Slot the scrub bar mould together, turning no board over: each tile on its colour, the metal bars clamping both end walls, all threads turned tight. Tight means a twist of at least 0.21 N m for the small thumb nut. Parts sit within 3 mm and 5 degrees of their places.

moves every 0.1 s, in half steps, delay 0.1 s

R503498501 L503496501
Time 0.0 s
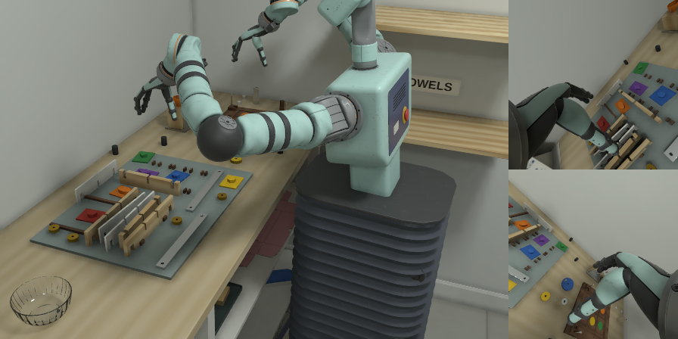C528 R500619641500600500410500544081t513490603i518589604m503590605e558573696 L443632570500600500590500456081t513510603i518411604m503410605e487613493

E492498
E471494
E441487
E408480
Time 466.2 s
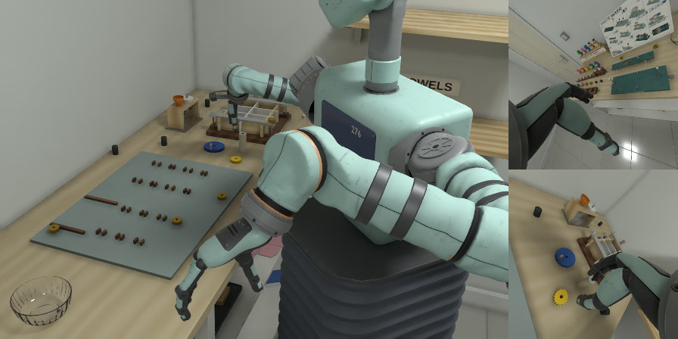C528 R484672641503600497485504599038t513514604i520565605m505565606e558642620 L493615382500600500590500543081t513510603i518411604m503410605e583591371

R425496430499474502500e436494517
R426496429499474502500e431500511
R428496430499474502500e430504507
R428498430499474502500e426504501
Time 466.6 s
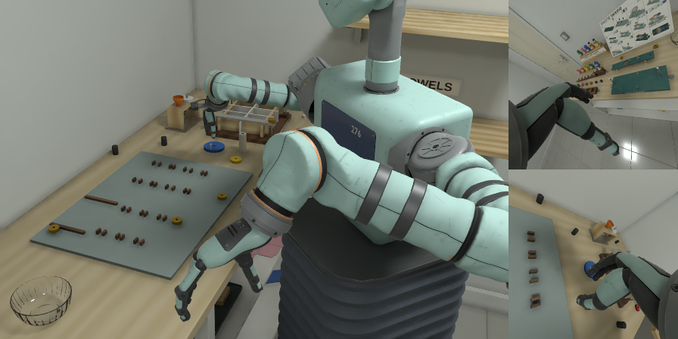C528 R469671627503600498468503595038t513514604i520565605m505565606e547642623 L493615382500600500590500543081t513510603i518411604m503410605e583591371

R426498429499474502500e424504497
R425496430499474502500e423504493
R427496432499476502500
R428496430497476503500
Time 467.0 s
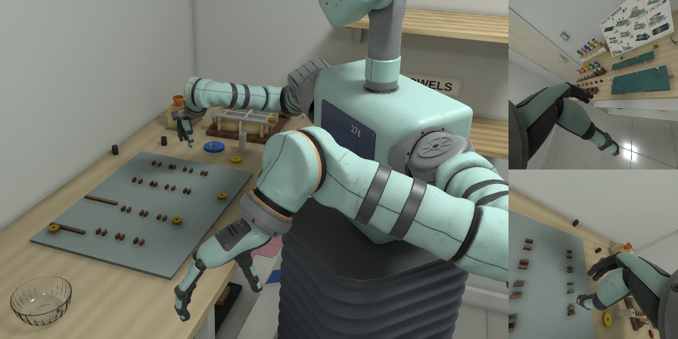C528 R452672612503600498450503587038t513514604i520565605m505565606e530642622 L493615382500600500590500543081t513510603i518411604m503410605e583591371

R428496430497474503500
R428496430499474502500
R428496430499474502500e428520459
R426496429499474502500e431526451
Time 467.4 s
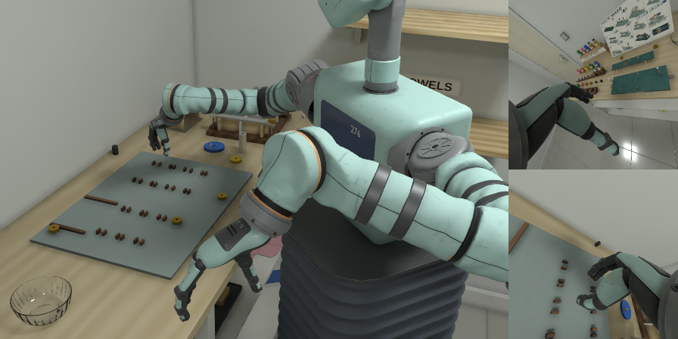C528 R434671594503600499433503574038t513514604i520565605m505565606e508644615 L493615382500600500590500543081t513510603i518411604m503410605e583590371

R426498429497474503500
R426498429499474504500
R426498429500472503500
R426498429499472502500
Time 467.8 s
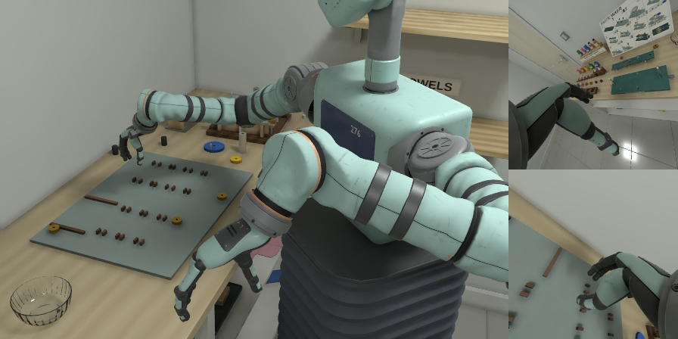C528 R417671578502600500419502559038t513514604i520565605m505565606e493645605 L493615382500600500590500543081t513510603i518411604m503410605e583590371

R428496430497474503500
R428496430497474503500
R426498429499474502500
R426498429500474503500
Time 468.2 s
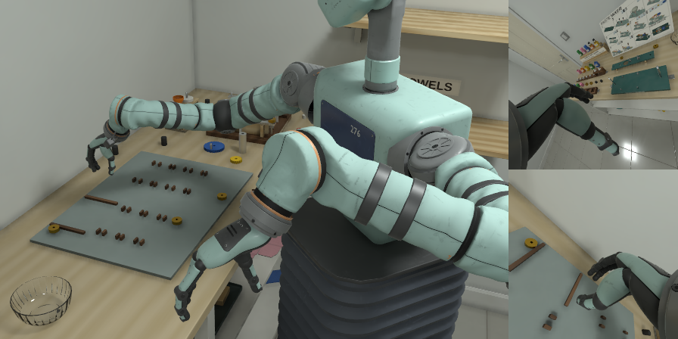C528 R400671563502600500409502542038t513514604i520565605m505565606e480644592 L493615382500600500590500543081t513510603i518411604m503410605e584590371

R428500427499474504500
R429508429497474503500
R431520433499474502500
R445542447500480503500
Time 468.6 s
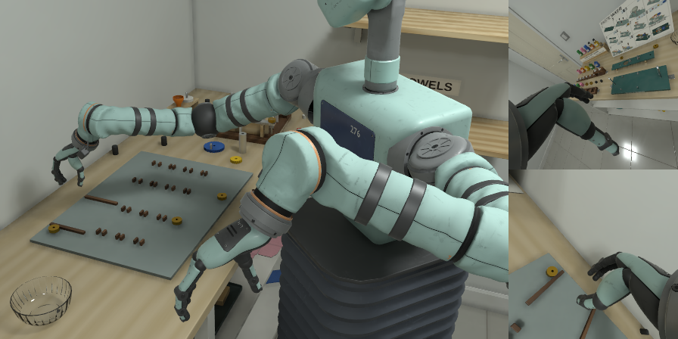C528 R384673547502600500403502524038t513514604i520565605m505565606e469640576 L493615382500600500590500543081t513510603i518411604m503410605e584590371

R462562464499486504500
R482560480499492502500
R498546493499496502500
R501524498
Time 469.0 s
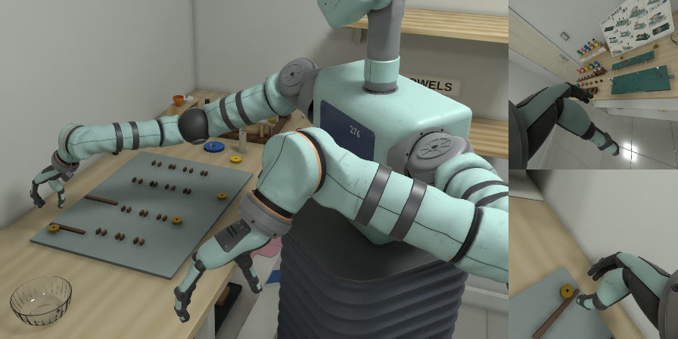C528 R376685540501600500401501515038t513514604i520565605m505565606e467640568 L493615382500600500590500543081t513510603i518411604m503410605e584590371

hold
hold
R504498501
hold
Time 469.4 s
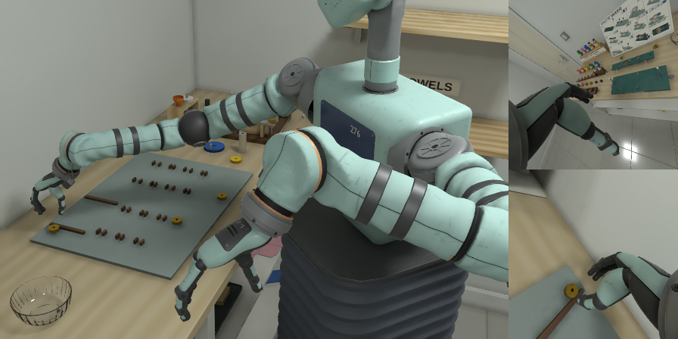C528 R376687540500600500401500514038t513514604i520565605m505565606e467641568 L493615382500600500590500543081t513510603i518411604m503410605e584590371

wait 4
R503496503
hold
hold
hold
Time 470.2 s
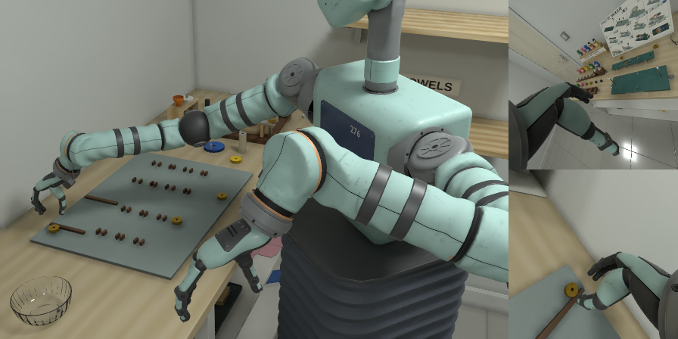C528 R376687541500600500401500514038t513514604i520565605m505565606e468641568 L493615382500600500590500543081t513510603i518411604m503410605e584590371

R500512497t500501500i500499500m500499500
R499528494
R499532494
R500526497
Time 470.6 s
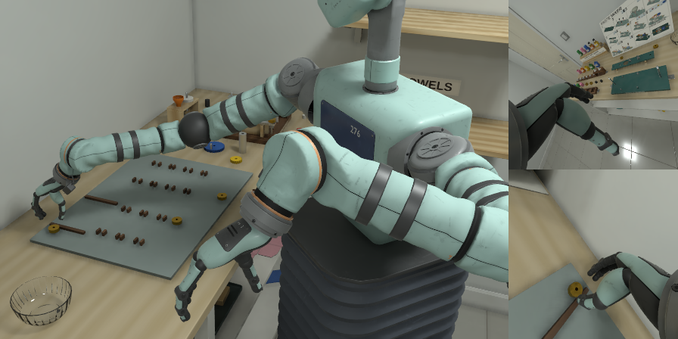C528 R376693540501600500401501514037t513515604i520564605m505564606e467642565 L493615382500600500590500543081t513510603i518411604m503410605e584590371

R502518501
R503512500
R503510500
R504510501
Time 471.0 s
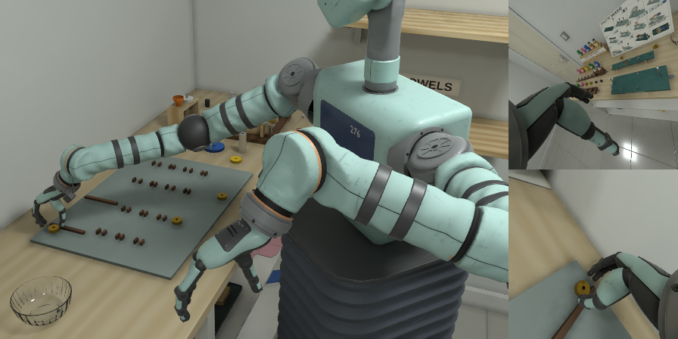C528 R375697539500600500401500514037t513515604i520564605m505564606e467642563 L493615382500600500590500543081t513510603i518411604m503410605e584590371

R504510501
R502510501
R502504501
hold
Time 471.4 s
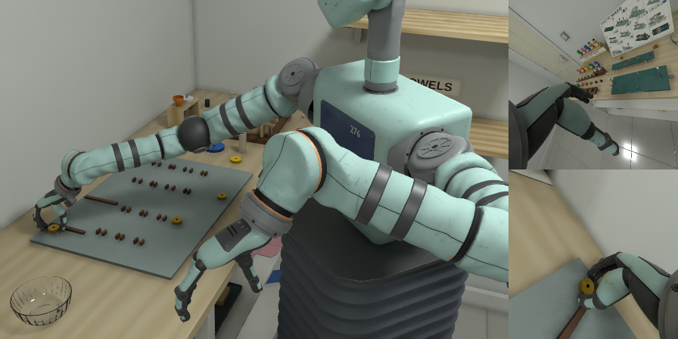C528 R375699539500600500401500514037t513515604i520564605m505564606e467642562 L493615382500600500590500543081t513510603i518411604m503410605e584590371

R503498503500502500500
hold
R503496500
hold
hold
